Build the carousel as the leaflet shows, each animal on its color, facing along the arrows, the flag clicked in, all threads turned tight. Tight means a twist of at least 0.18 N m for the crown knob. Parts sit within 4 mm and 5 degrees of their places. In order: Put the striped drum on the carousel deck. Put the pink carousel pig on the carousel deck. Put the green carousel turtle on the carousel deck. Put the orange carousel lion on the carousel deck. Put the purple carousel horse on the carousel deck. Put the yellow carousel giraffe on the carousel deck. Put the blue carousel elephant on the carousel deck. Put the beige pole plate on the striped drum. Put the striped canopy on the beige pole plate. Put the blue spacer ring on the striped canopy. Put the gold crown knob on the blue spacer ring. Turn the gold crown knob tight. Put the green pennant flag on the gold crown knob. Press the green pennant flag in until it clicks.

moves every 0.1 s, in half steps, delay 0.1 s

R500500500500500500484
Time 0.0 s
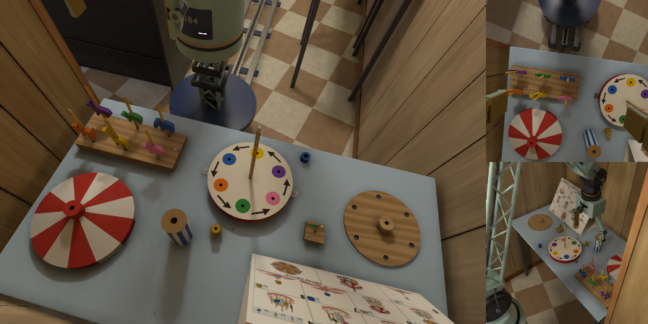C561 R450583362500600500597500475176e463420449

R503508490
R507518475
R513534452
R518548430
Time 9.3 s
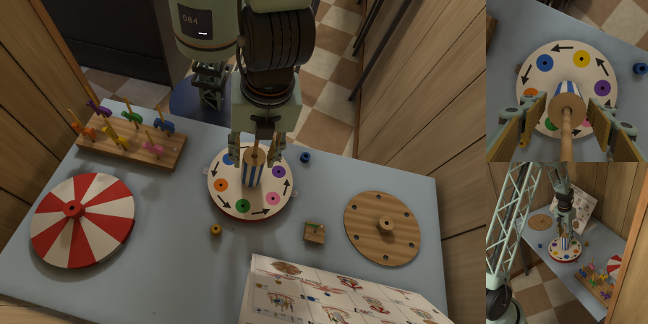C561 R514647330500600500600500503076e499461388

hold
R500490500
R500472500
R497450508
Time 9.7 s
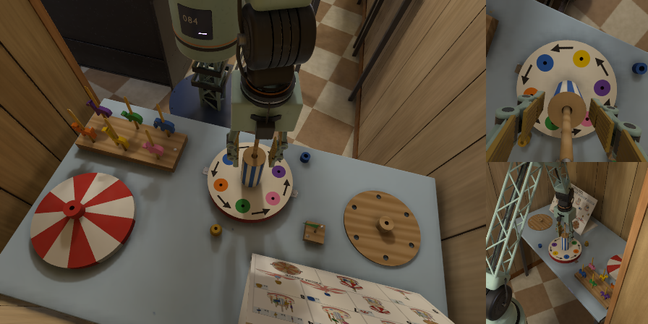C561 R514645330500600500600500503076e499460389

R493430518
R485428542
R476440568
R464462587502504501460
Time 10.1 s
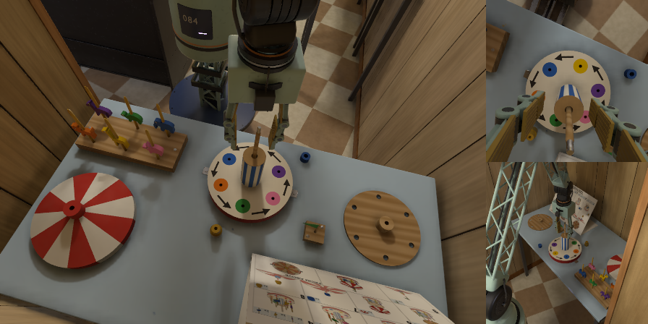C561 R511631336500600499600500503076e496450399

R452480595503510500500
R434492583504512501500
R414494554504510501500
R398494519504510501500
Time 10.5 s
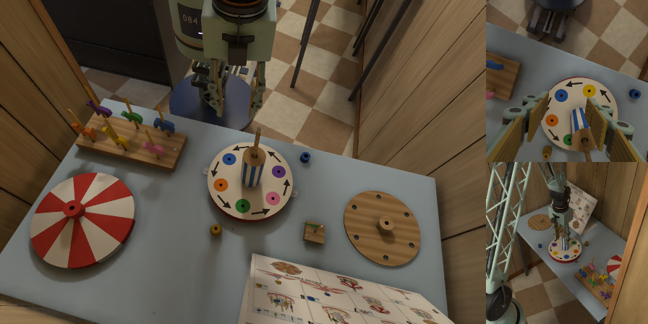C561 R499627355500600498600499496056e489440411

R389494488504512501500
R384494472503514502500
R384494466503514502500
R385494467502512504500
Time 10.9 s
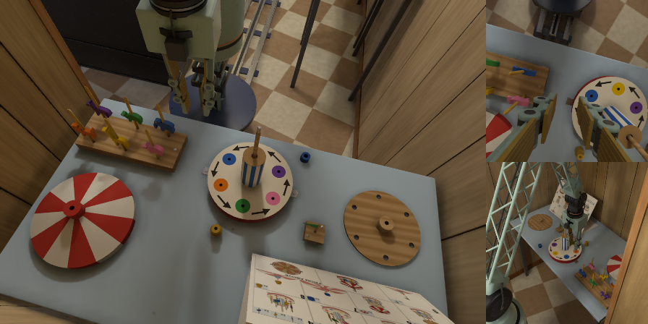C561 R475625352502600499599498487036e474438412

R388496464501512506500
R401504470501510506500
R422516476501508506500
R447530483499508504500
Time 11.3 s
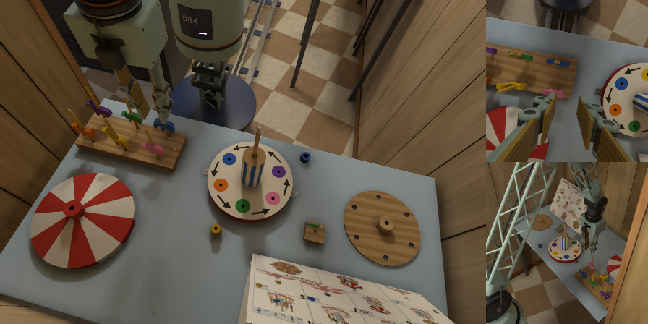C561 R453625345502600500598498479036e460440409

R472536493499506504500
R490528497
R498514499
hold
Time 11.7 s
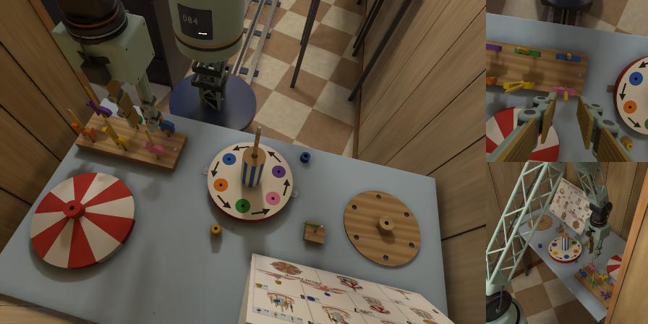C561 R448631344501600501597499476036e456445403

hold
hold
R500516500
R500534500
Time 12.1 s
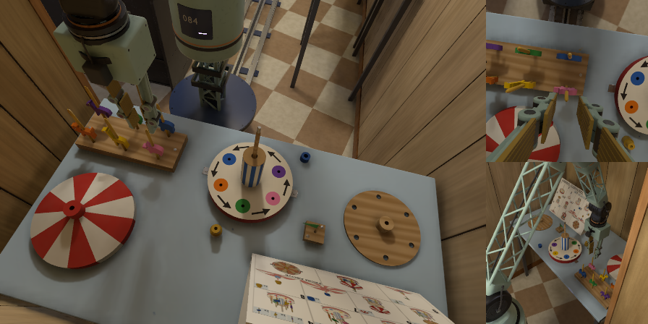C561 R448631344500600500597500476036e456445403

R500546500
R499546502
R500542500
R500532500499500502464
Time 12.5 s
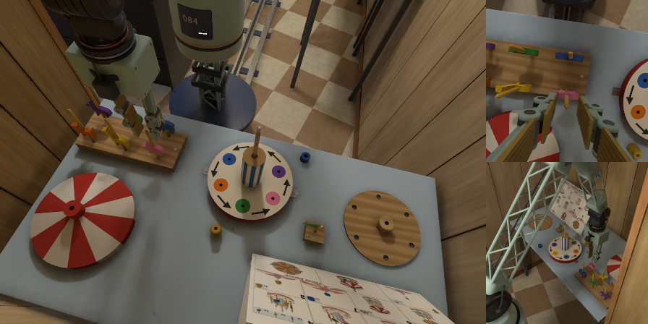C561 R448642344500600500597500476036e455452395

R502518501
hold
hold
hold
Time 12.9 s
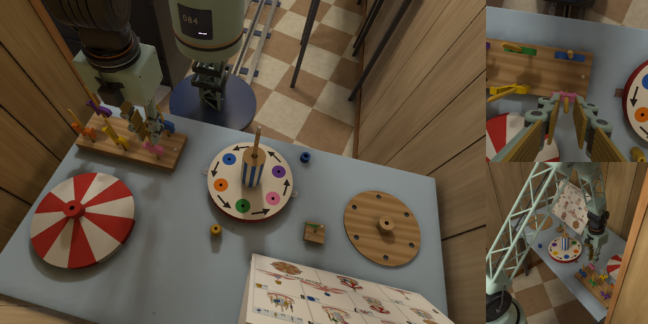C561 R448644344500600500597500476016e455453394

hold
R500496500
R500478500
R500458500500502500500
